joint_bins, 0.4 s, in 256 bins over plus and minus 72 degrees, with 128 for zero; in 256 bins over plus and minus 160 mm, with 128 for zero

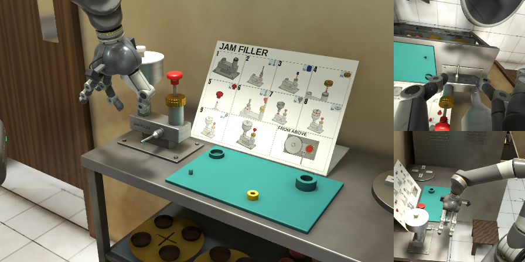R joints 102 23 108 129 -34 55 -126, 464 8 177, 19 15 -97, -61 79 0, 49, tips 0 -37 176, 30 124 158, 0 35 178, -30 124 158. Torso joints 660. Base. Camera 261 -991 562, 32 85 -41, 93 -36 -1

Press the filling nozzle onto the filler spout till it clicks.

127 131 129 128 123 130 131 83 128 128 128 128 128 128 128 128 128 128 128 128 129 128 128 128
